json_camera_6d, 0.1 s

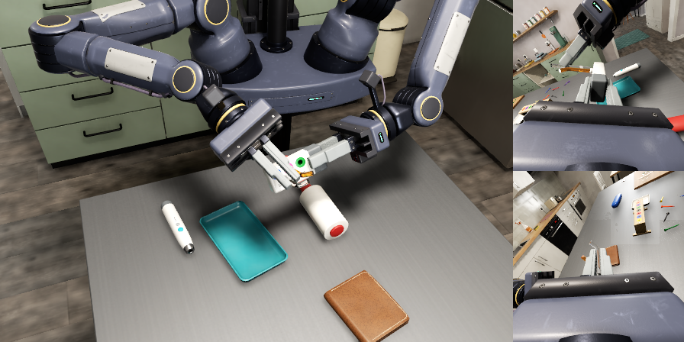R 48 10 715, 66 70 -27, -74 66 -10, 7. L 94 -21 805, -88 43 -20, -32 -21 93, 26. Camera 710, 1 -72 -69
{"right": {"position": [0.048, 0.010, 0.715], "rotation": [-0.109, -0.269, -0.957, -0.740, 0.665, -0.103], "gripper": 0.007}, "left": {"position": [0.094, -0.021, 0.805], "rotation": [-0.354, -0.878, -0.321, -0.316, -0.211, 0.925], "gripper": 0.026}}

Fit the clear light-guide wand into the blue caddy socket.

{"right": {"position": [0.047, 0.010, 0.716], "rotation": [-0.109, -0.269, -0.957, -0.740, 0.665, -0.103], "gripper": 0.000}, "left": {"position": [0.094, -0.021, 0.805], "rotation": [-0.353, -0.879, -0.320, -0.316, -0.210, 0.925], "gripper": 0.000}}
